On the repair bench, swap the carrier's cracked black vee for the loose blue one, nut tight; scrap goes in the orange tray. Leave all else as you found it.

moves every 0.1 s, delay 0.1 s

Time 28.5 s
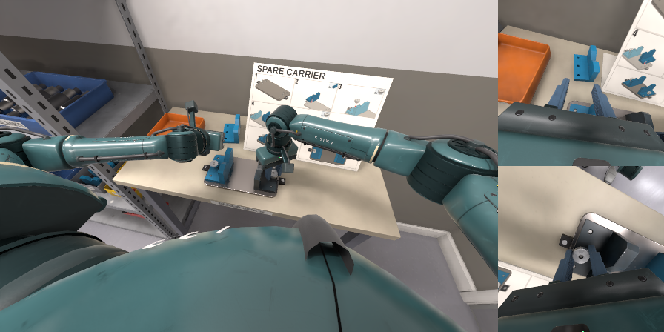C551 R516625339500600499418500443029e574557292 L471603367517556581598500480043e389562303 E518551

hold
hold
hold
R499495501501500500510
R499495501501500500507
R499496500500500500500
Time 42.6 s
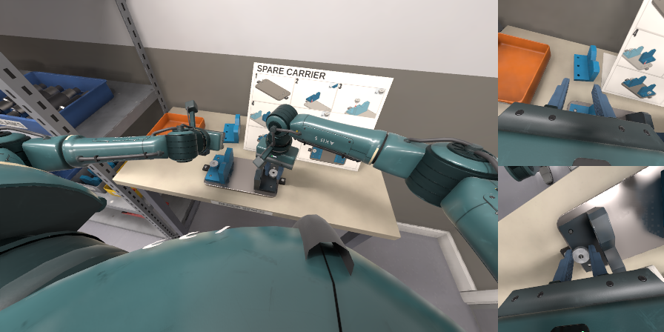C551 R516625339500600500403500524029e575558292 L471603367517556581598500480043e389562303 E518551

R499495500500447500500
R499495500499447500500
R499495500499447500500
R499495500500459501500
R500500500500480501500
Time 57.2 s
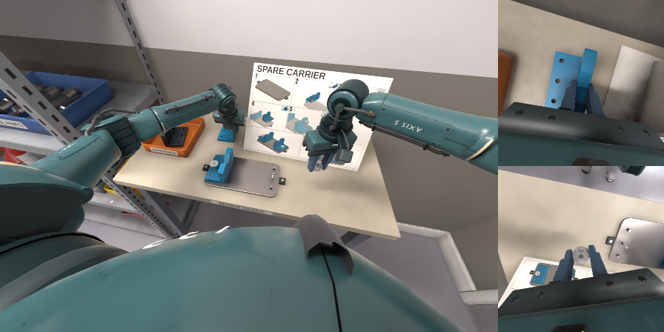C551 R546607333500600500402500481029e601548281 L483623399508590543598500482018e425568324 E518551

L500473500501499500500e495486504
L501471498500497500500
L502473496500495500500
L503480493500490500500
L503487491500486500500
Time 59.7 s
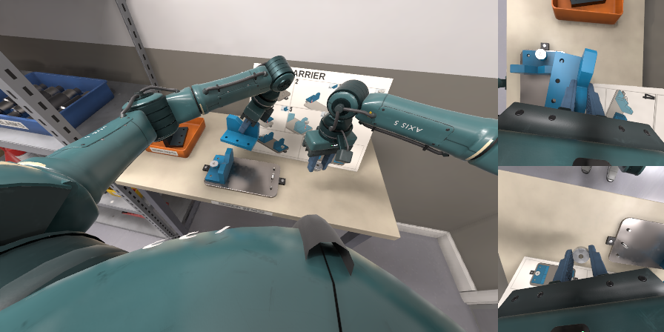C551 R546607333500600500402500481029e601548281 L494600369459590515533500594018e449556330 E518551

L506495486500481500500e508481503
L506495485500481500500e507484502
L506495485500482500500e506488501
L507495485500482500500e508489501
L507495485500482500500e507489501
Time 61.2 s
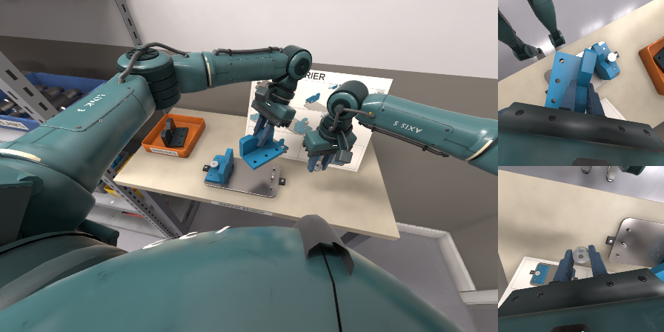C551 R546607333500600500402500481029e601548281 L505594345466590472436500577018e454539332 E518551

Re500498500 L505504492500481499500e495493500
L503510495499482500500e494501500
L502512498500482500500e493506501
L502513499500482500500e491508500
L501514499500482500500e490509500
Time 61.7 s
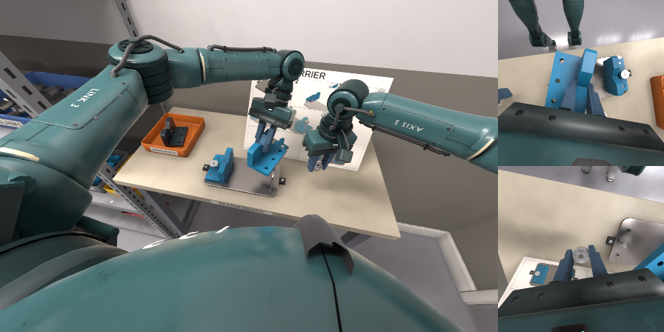C551 R546607333500600500402500481029e601547281 L507598342478590462414500550018e451540332 E518551

L502515499500482500500e491509500
L502515499500484500500e492508500
L501515499500488500500
L501514500500492500500
L500511500500495500500
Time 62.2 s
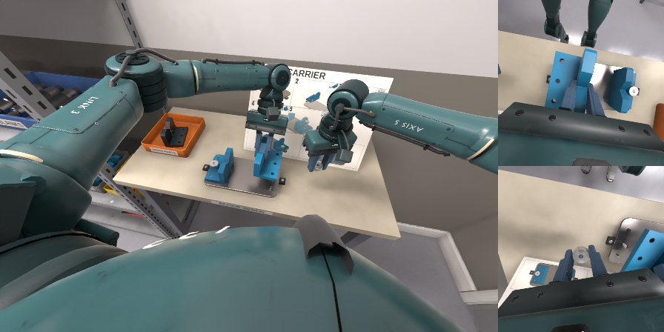C551 R546607333500600500402500481029e601547281 L508606342489590457403500524018e447544332 E518551

L500507500
hold
hold
L500500500
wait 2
L500499500
L500502500500500499500
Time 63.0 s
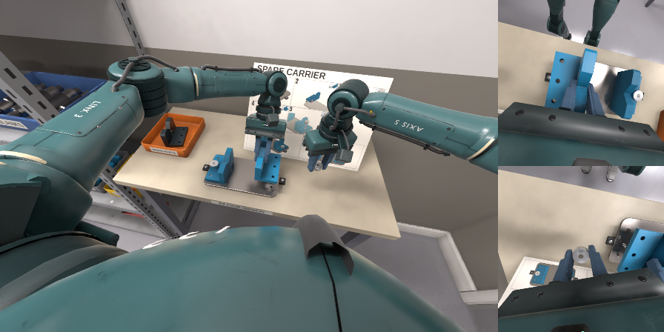C551 R546607333500600500402500481029e601547281 L508609342490590457402500521018e447545332 E518551

L500507499
L499511498
L499513498501500500500
L500511499
L500508499
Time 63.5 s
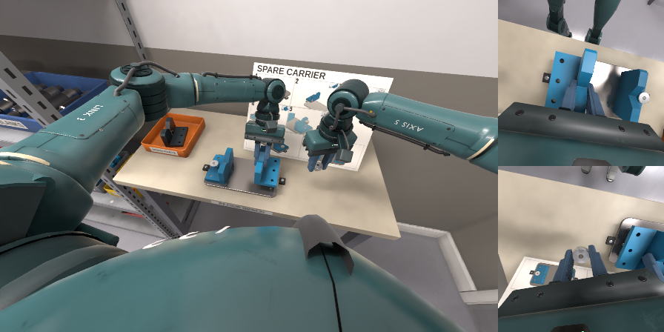C551 R546607333500600500402500481029e601547281 L508615341491590458402500521018e447548331 E518551

L500505500
L500502500
hold
hold
L500503500
L500506500500500499500
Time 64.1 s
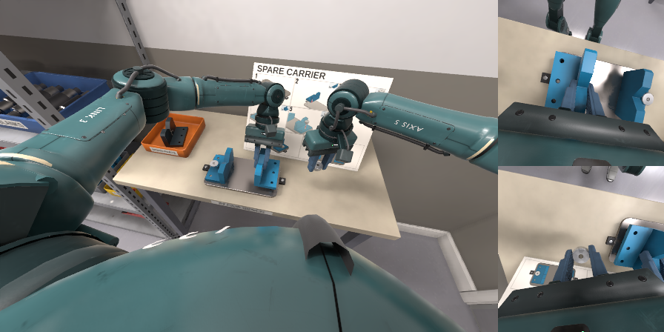C551 R546607333500600500402500481029e601547281 L508616341491590458402500521018e447549331 E518551

L500508500
L500507500
L500506500
L500505500
hold
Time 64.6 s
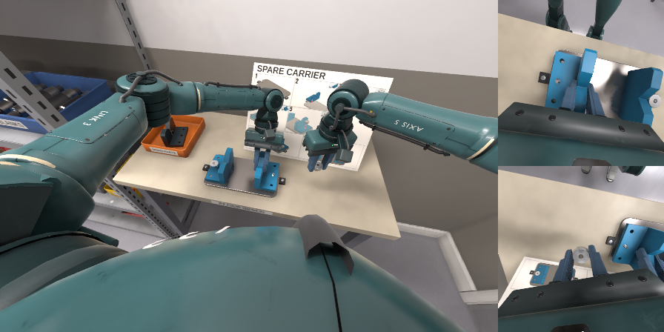C551 R546607333500600500402500481029e601547281 L508620341492590458402501521018e447552331 E518551

hold
L500499500
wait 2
L500501500
L500503500
L500504500
L500505500500500500525
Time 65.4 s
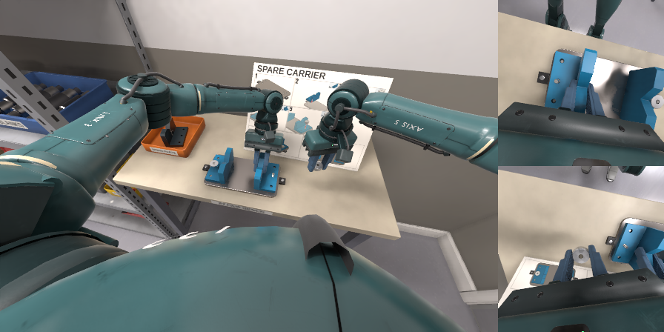C551 R546607333500600500402500481029e601547281 L508622341492590458402501521018e447552331 E518551

hold
hold
hold
hold
hold
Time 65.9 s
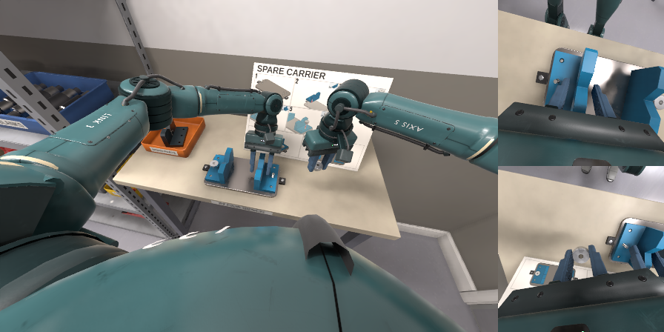C551 R546607333500600500402500481029e601547281 L508623341492590458402501521043e448553331 E518551

L500499500
L500495500
L500488501e500490502
L500478504
R499500500 L498470506500500500517
R495500501500498500500 L490469507
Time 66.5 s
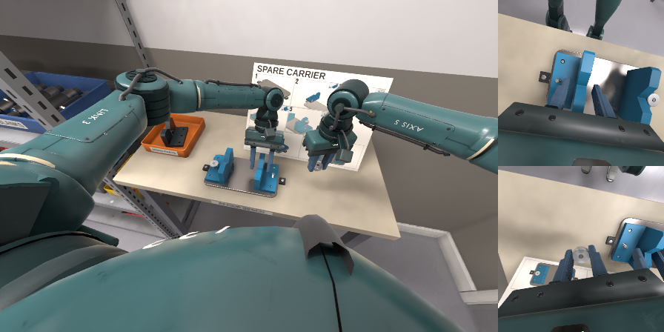C551 R546607333500600500402500481029e600547281 L508616342492590458402501521043e447548332 E518551

R489500502500496500500 L480472510
R480499504500492500500 L467480513
R472499506500488500500 L456487515
R464499508500486500500 L451491516e463491495
R460500509501484500500 L450492516e467490495
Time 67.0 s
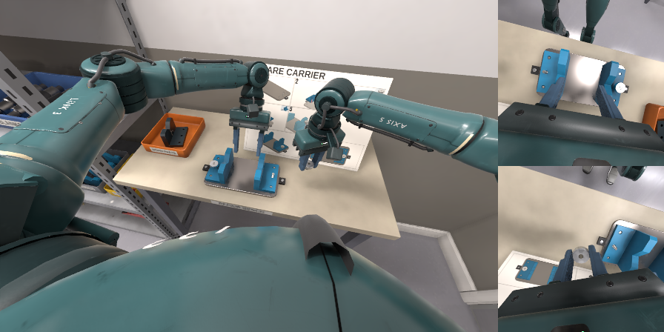C551 R536607335500600499405500467029e591547287 L492605349492591458402501521060e432542331 E518551

R461501508501484500500 L453493515
R465502507500486500500 L457494513
R473504506500489501500 L469495510
R481507504500492501500 L480497507
R490507503 L491498503
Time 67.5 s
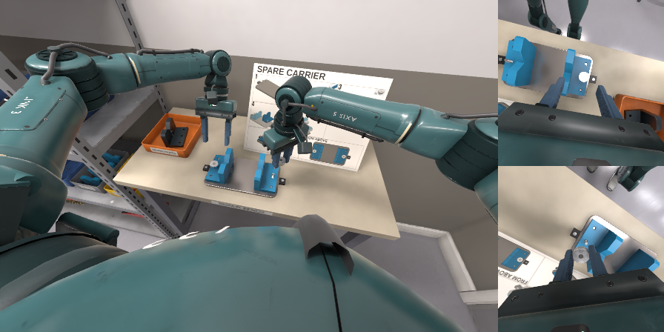C551 R518609339500600500417500445029e578549293 L471602356492591458402501521060e420540328 E518551

R496506501500499500500
hold
hold
hold
hold
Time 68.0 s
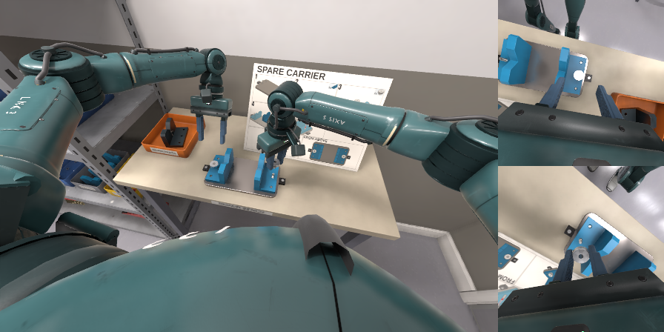C551 R516611339500600500418500443029e576550294 L469601356491590458402501522060e419540328 E518551

hold
L500501500
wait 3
R500507500
R500514500
R500519500
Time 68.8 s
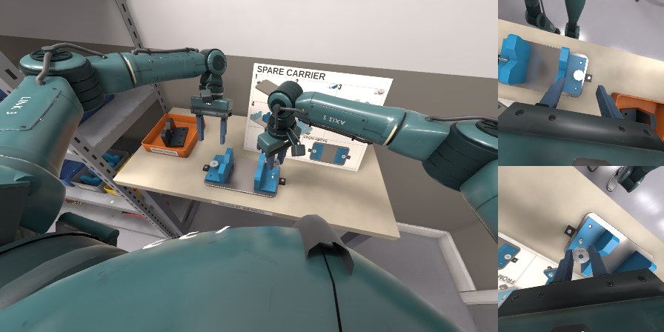C551 R516613339500600500418500443029e576551293 L469602356491591458402501522060e419540328 E518551

R500520500
R500518500
R500514500
R500510499
R500507500
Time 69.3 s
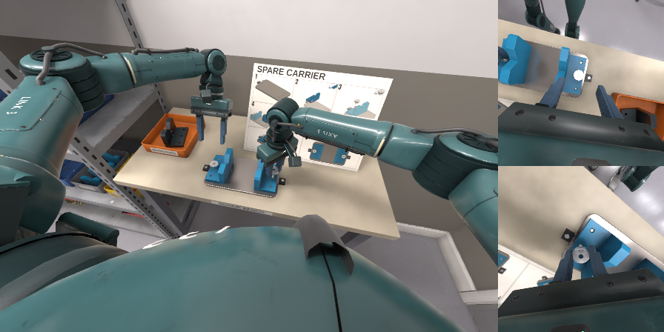C551 R516622339500600500418500443029e575555293 L469602356491590458402501522060e419540328 E518551

R500504500
hold
R500500500
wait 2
R500502500
R500504500
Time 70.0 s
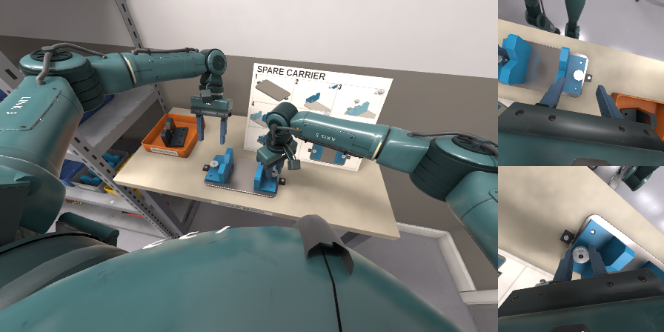C551 R516624339500600500418500443029e575556293 L469602356491590458402501522060e419540328 E518551

R500506500
R500505500500503500500
R500503500500522500500
R500502500500543500500
R499503499500554499500
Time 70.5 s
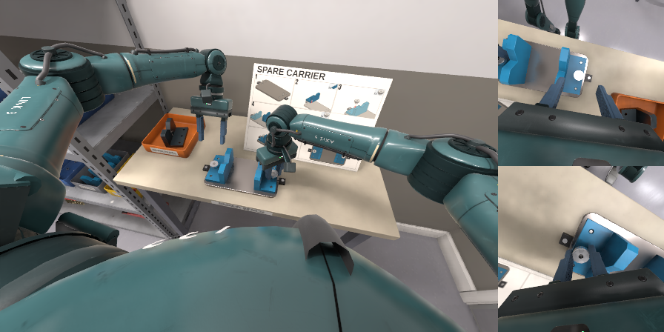C551 R516625339500600500404500471029e574557293 L469602356492591458402501522060e419540328 E518551

R499503499500556499500e499509498
R499503499500556499500
R499502499500557499500
R499503499500557499500
R499503499500556499500
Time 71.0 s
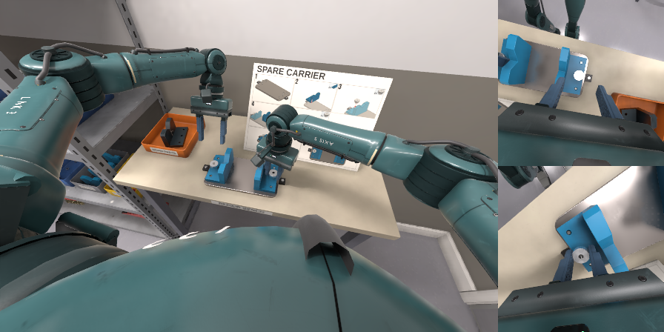C551 R516625339500600500426500567029e574560292 L469601356491590458402501522060e419540328 E518551

R499503500500556499500
R499503500500556499500
R499503500500556499500
R499503500500556500500e498511497
R499503500500557500500
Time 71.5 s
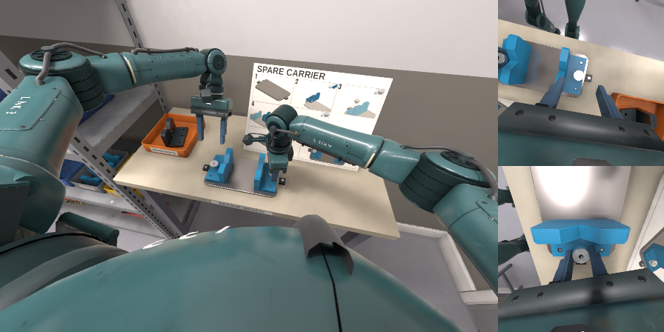C551 R516625339500600500518500598029e574564291 L469601356491591458402501522060e419540328 E518551

R499502500500557500500
R499502500500556499500
R499501501500556499500
R499501501501556499500
R499500501501556499500e497511496
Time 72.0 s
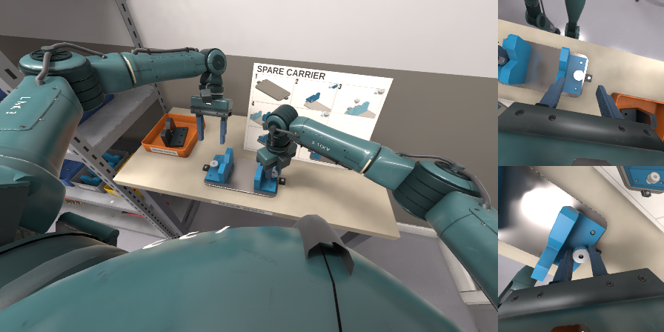C551 R516625339500600500594500535029e573567290 L469601356491591458402501522060e419540328 E518551

R500500501501556499500
R500499501501557499500
R500498501500557499500
R500498501500556499500
R500497500500556498500
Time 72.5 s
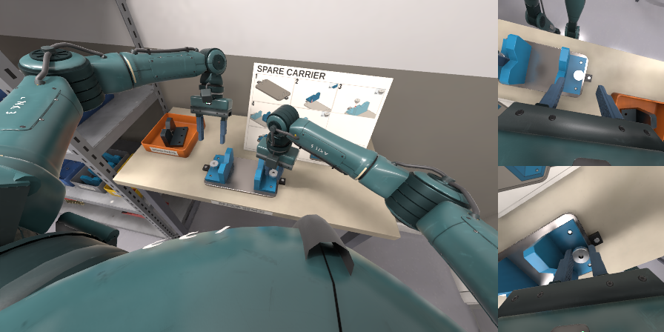C551 R516625339499600500579501438029e572573287 L469601356491590458402501522060e419540328 E518551

R501497500500556498500
R501496500500556499500
R501496500500556499500e492512495
R501495500500555499500
R501495499500552499500
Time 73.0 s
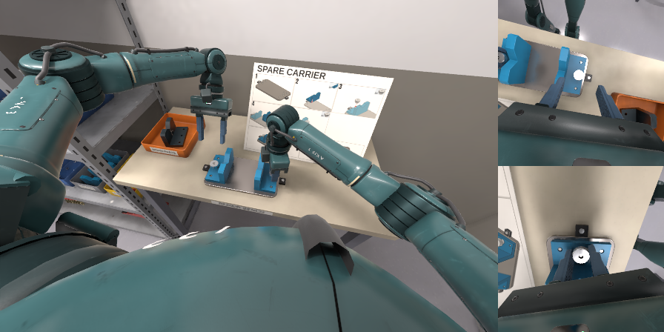C551 R516625339500600500488500401029e568579285 L469601356492590458402501522060e419540328 E518551

R501495499500533499500
R501495499500513499500
hold
hold
R501495499500499500510
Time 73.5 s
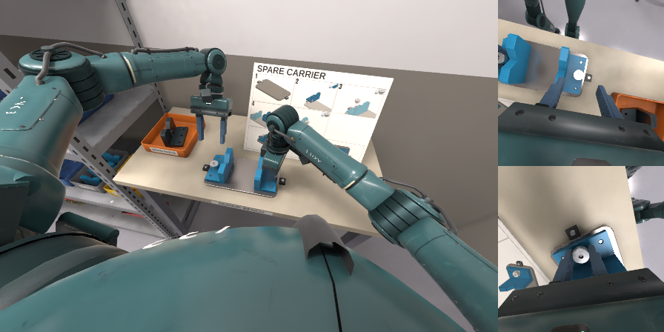C551 R516625339500600500459500409029e567580284 L469601356492590458402501522060e419540327 E518551

R501495499500499500507
hold
hold
R500501500499496500500
R500501500500477500500
